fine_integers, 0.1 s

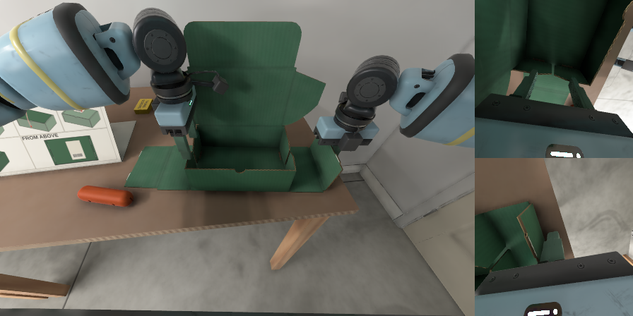R 522 -234 25, 0 0 -100, 0 -100 0, 0. L 513 117 89, 0 -1 -100, -100 1 0, 62. Base. Camera 213 1 375, 66 1 -75, 1 -100 0
52245,-23382,2542,31399,32,40,0,51336,11747,8851,22052,-22259,95,6248,0,0,0

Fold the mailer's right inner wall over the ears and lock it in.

52333,-22482,1042,31416,59,37,26,51525,11834,7842,22111,-22223,53,6242,-16,-25,-3
